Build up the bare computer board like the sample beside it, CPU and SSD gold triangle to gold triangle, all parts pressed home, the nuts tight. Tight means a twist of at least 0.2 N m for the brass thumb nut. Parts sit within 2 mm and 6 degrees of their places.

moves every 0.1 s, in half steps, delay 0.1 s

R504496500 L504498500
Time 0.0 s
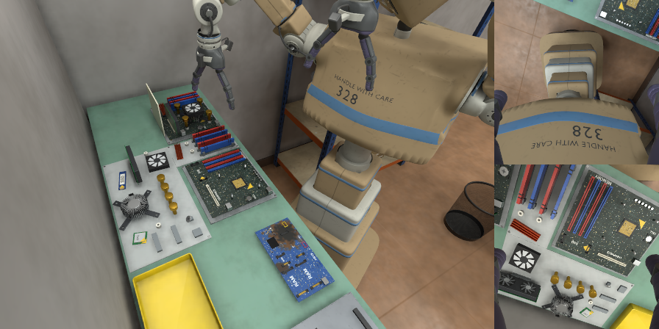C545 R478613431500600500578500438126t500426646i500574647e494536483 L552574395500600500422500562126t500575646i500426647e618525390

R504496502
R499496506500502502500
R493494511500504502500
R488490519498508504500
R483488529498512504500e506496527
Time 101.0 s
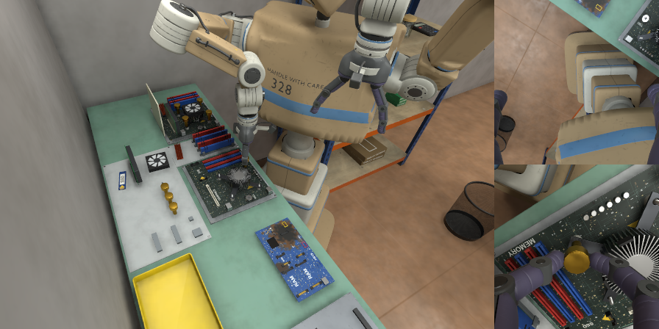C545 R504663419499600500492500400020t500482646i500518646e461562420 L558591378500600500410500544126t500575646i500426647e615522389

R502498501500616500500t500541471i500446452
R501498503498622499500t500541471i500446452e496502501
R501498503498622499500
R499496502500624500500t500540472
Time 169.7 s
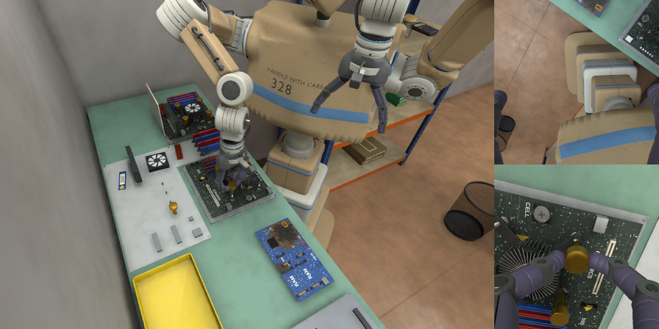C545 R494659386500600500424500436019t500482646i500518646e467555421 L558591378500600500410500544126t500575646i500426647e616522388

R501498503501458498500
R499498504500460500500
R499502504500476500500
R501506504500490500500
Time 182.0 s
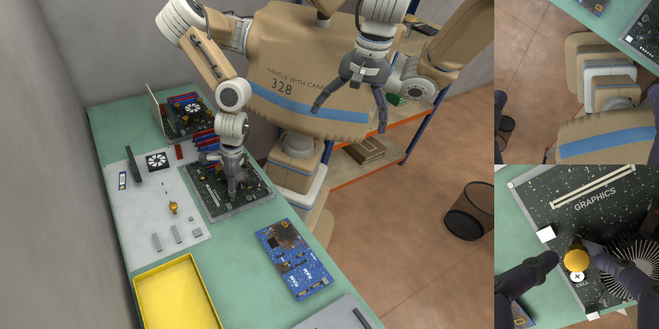C545 R494663386501600500487500599033t500475646i500524646e465558420 L558591378500600500410500544126t500575646i500426647e615522388

R499498502497386501500e503500499
R499496502497388501500e501502498
R499496502500388500500
R501498503500386500500e496506499
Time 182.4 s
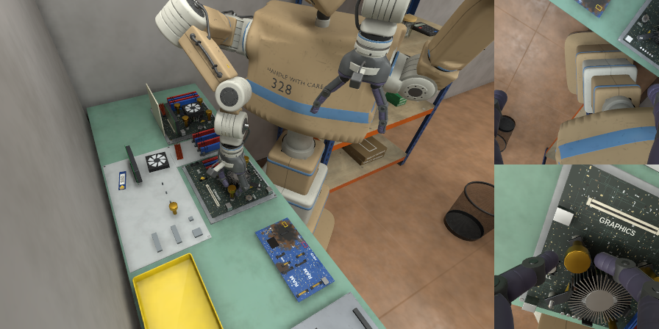C545 R494663386501600500418501558033t500475646i500524646e466558420 L558591378500600500410500544126t500575646i500426647e616522388

R501498503498388499500
R499498502498386499500e498504499
R499496502499386502500t500505500i500494500
R499496502499386502500t500504500i500494499
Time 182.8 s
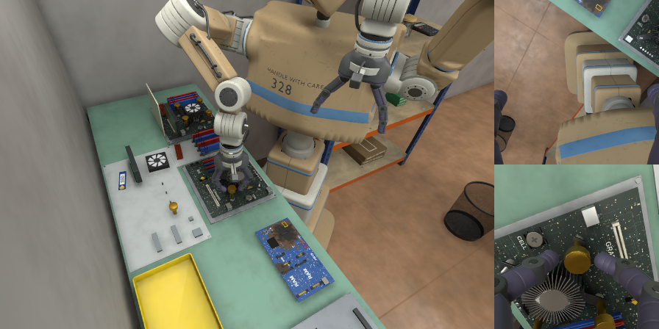C545 R494663386501600500402501479033t500475646i500524646e466558420 L558591378500600500410500544126t500575646i500426647e615522388

R501498503500392500500t500518494i500473489
R501498503500418500500t500504500i500496500
R501498503500456500500t500502500i500495499
R501498504500524500500t500520491i500470485
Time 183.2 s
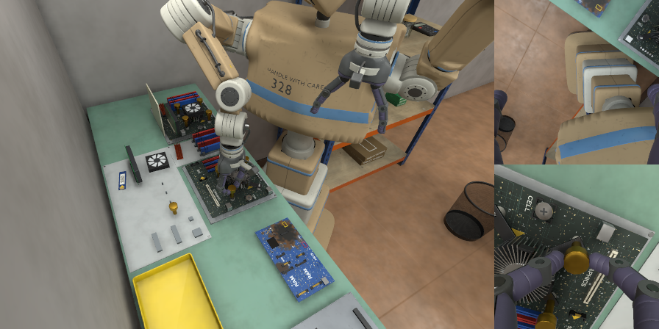C545 R494663386500600500437500422021t500481645i500518646e469555420 L558591378500600500410500544126t500575646i500426647e615522389

R499498504500588500500t500535479i500451464
R499498502501618498500t500540472i500446452
R499498504501622498500
R501496504500622500500t500539473i500446453
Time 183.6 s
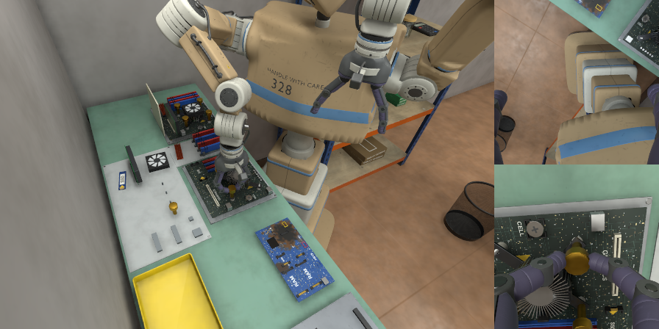C545 R494663386501600500404501472017t500484644i500517645e466557420 L558591378500600500410500544126t500575646i500426647e616522389

R501496504500624500500
R501496504500624500500
R501496504502620501500
R503496505503620499500e490520497
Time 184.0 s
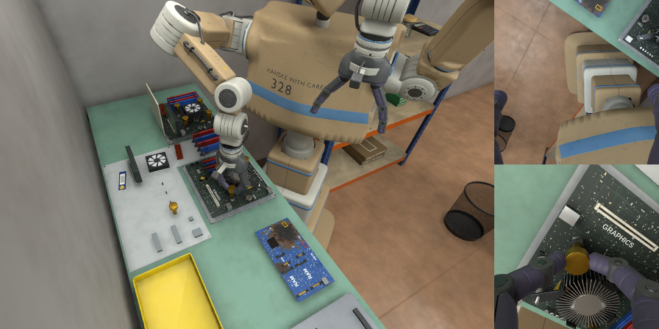C545 R494663386500600500418500558017t500484644i500517645e462563420 L558591378500600500410500544126t500575646i500426647e616522389

R503496505501624498500
R503496505500624500500
R503496503500622500500
R503496503500620500500
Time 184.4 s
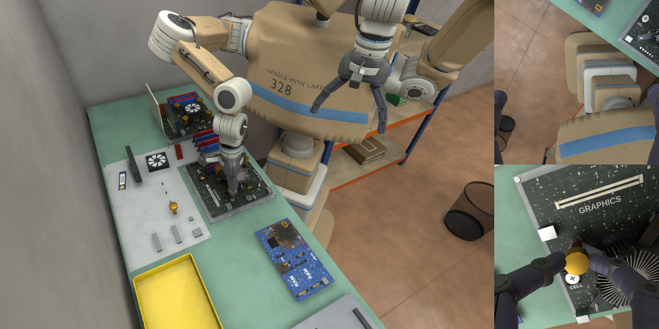C545 R494663386500600500495500600016t500484644i500516645e459567419 L558591378500600500410500544126t500575646i500426647e616522389

R503496503501622498500
R504496501501624498500e497518497
R504496501500624500500e505500497
R504496501500622500500
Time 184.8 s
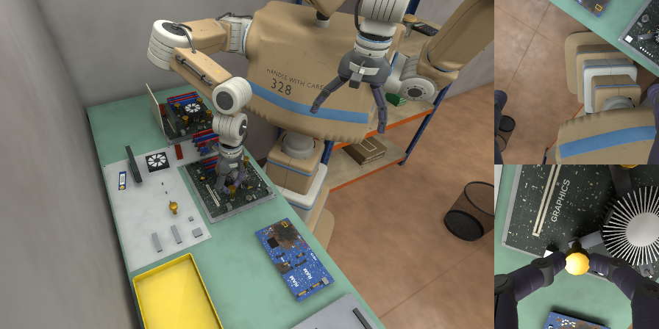C545 R494663386501600500574499567016t500484644i500517645e457572419 L558591378500600500410500544126t500575646i500426647e616522389

R504496501500624500500e500498500
R503496499501622498500e504496499
R503496499500624500500e504494499
R503496499500622500500
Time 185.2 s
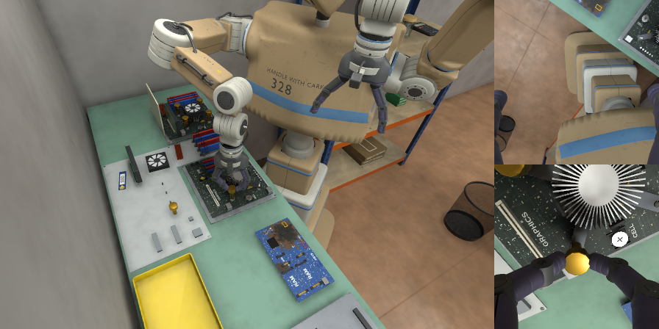C545 R494663386501600500598499483016t500484644i500516645e457571419 L558591378500600500410500544126t500575646i500426647e616522388

R501496498500622500500e503500499
R500496500500622500500
R500496500500624500500e502494501
R500496500500622500500
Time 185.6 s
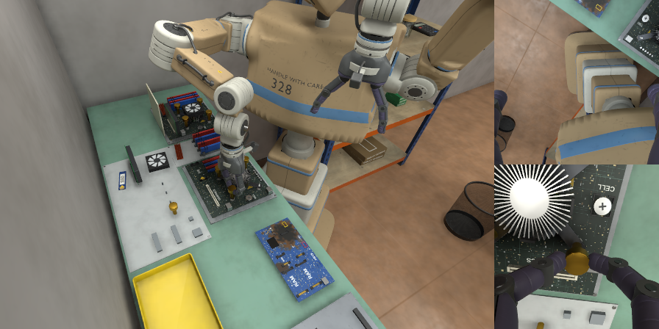C545 R494663386500600500549500413016t500484644i500516645e457572418 L558591378500600500410500544126t500575646i500426647e615522388

R500496500500616500500e501508498
R497496501500574500500
R497496501500528500500
hold
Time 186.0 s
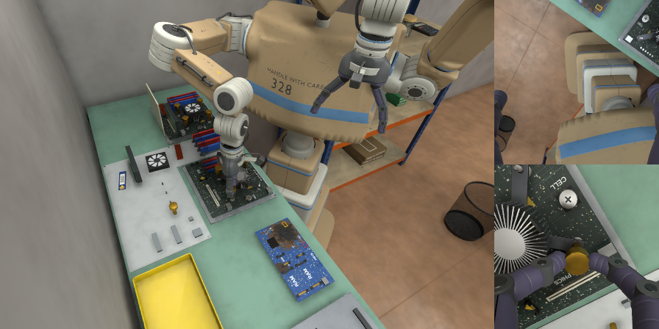C545 R494663386501600500485500401016t500483644i500516645e457573418 L558591378500600500410500544126t500575646i500426647e615522388

hold
R499496502498496499500t500531482i500454468
R499496502498490499500t500512496i500482493
R499496502500462500500t500499500i500501500
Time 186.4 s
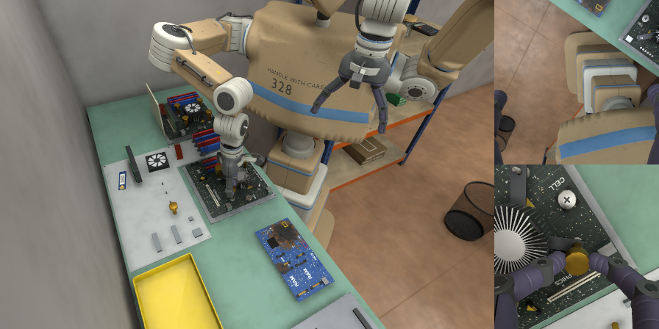C545 R494663386501600500485500401017t500483644i500517645e457573419 L558591378500600500410500544126t500575646i500426647e615522388

R499496502499432502500t500497500i500503500
R499498502499408502500t500497500i500503500
R499498502500396500500e510478501
R499498502500388500500
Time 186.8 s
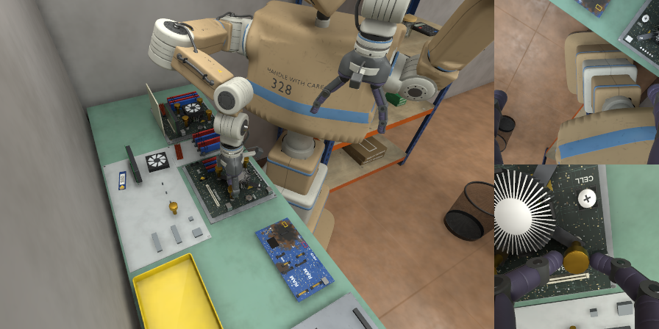C545 R494663386500600500537500407024t500479645i500520646e457571419 L558591378500600500410500544126t500575646i500426647e615522388

R501498503498386499500
R501498504500386500500
R501496504500386500500e515480500
R499496502500388500500t500499500i500502500
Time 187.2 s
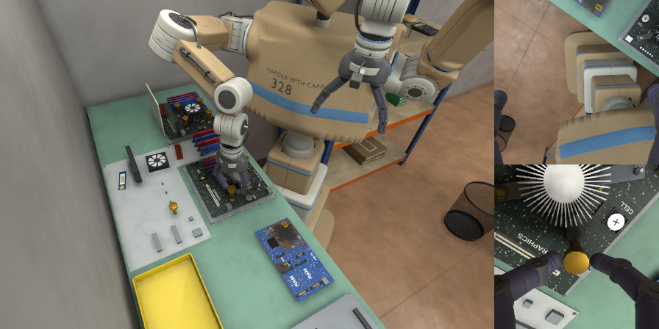C545 R494663386501600500593500464025t500479645i500520646e459567419 L558591378500600500410500544126t500575646i500426647e615522388

R501498503498388499500t500498501i500503501
R499498502498386499500t500497501i500503501e516480501
R499498502498386499500
R501496503499386502500t500498500i500502500
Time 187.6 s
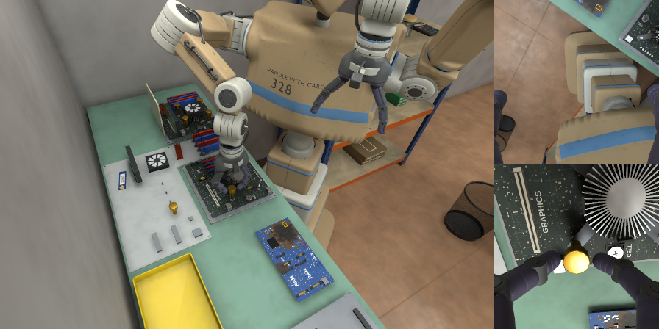C545 R494663386501600500590499545030t500477646i500523647e462562420 L558591378500600500410500544126t500575646i500426647e615522388

R501496503499386502500
R499498502500386500500t500499500
R499498502498388499500e506494502
R499498502498388499500e500500500
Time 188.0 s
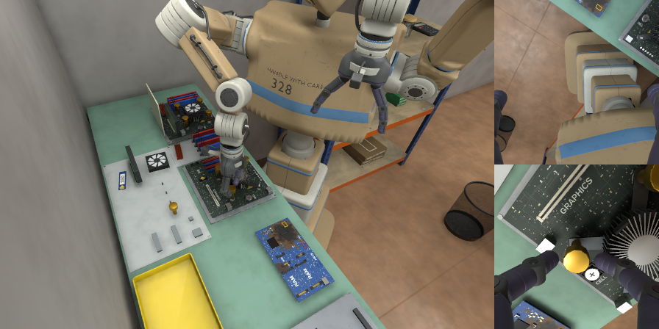C545 R494663386500600500528500596033t500475646i500524646e466558420 L558591378500600500410500544126t500575646i500426647e615522388

R499496502498386499500e500500500
R501496503500388500500e499504497
R501498503500388500500
R499498502498388499500e498504499
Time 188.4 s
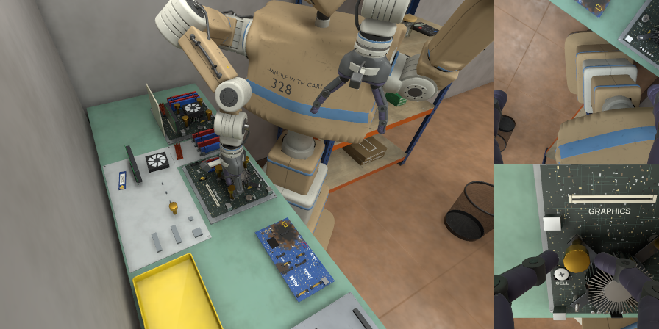C545 R494663386501600500448500585033t500475646i500524646e465558420 L558591378500600500410500544126t500575646i500426647e615522388

R499498502498388499500
R499498502497386501500e501504498
R501496503497388501500
R501498503500390500500e498504499
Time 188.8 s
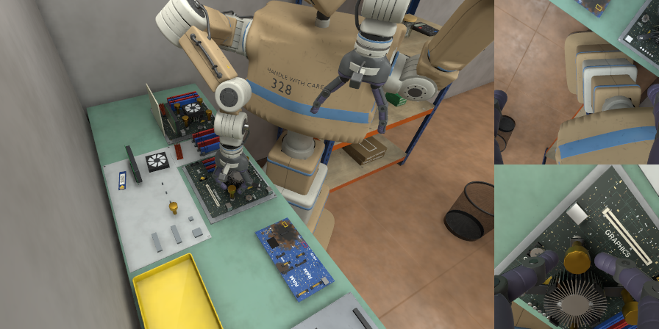C545 R494663386500600500402500519033t500475646i500525646e466558420 L558591378500600500410500544126t500575646i500426647e615522388

R499498502500388500500t500505500i500494500
R499498502500388500500t500504499i500494498e498502499
R499496502498392499500t500518493i500473489
R501498503498418499500t500504500i500496500
